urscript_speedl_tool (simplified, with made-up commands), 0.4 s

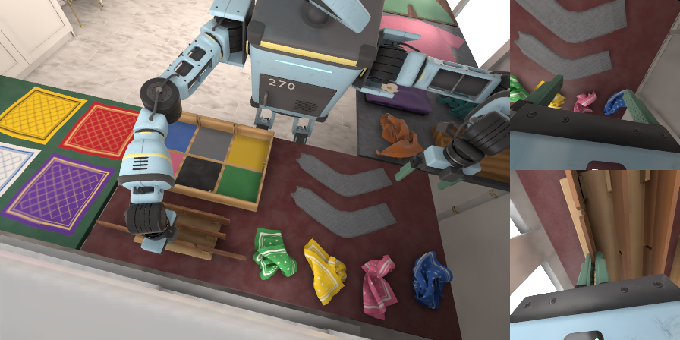R -203 744 177, 1 100 1, 21 -1 98, 4. L 519 533 305, 1 100 0, 98 -1 -21, 110. Base. Camera 793, 7 86 51, 100 -9 0

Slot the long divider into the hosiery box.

right: speedl(in_tool([0.000, 0.000, -0.042, 0.00, 0.00, 0.00]), a=5)
right: rq_move(255)
left: speedl(in_tool([0.000, 0.000, 0.000, 0.00, 0.00, 0.00]), a=5)
left: rq_move(0)
set_base([0.000, 0.000, 0.000])
